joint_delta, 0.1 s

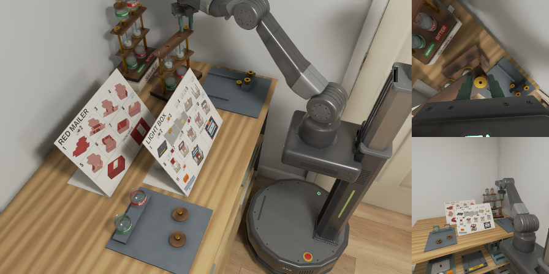R joints 16 61 22 0 97 -153, 731 -267 273, 0 -1 -100, -68 -73 1, 35. Torso joints 534. Base. Camera 162 1042 1165, 22 -61 -76, -94 -34 0

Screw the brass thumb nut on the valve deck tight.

R500499503500499475485
